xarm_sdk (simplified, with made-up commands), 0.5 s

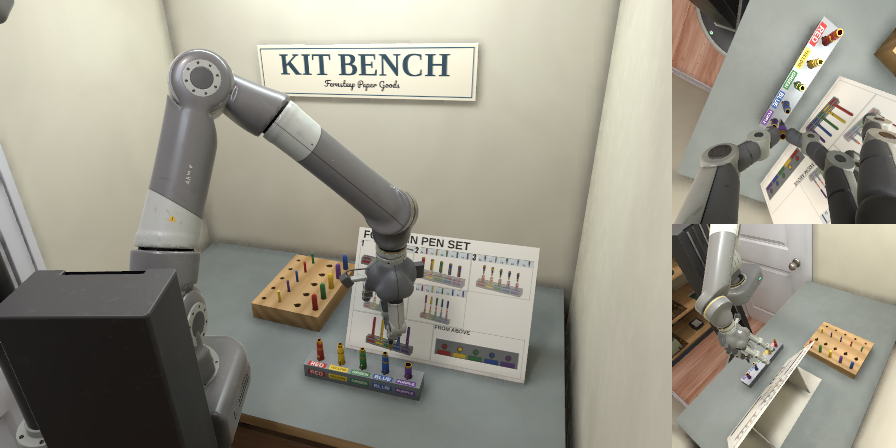R 293 -366 171, 6 2 -100, 97 22 7, 5, tips 0 -17 175, 30 108 170, 0 12 177, -30 99 175. Base. Camera -603 -365 875, 89 10 -45, 8 -100 -6
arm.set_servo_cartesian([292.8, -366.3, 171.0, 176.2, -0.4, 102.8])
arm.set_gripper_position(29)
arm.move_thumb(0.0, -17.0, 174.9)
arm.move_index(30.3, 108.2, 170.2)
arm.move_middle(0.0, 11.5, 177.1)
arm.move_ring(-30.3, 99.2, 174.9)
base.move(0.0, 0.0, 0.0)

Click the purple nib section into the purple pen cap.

arm.set_servo_cartesian([288.9, -402.9, 147.1, 176.0, 0.2, 107.3])
arm.set_gripper_position(0)
arm.move_thumb(0.0, -9.4, 172.5)
arm.move_index(30.3, 109.0, 169.5)
arm.move_middle(0.0, 0.1, 172.6)
arm.move_ring(-30.3, 99.0, 175.0)
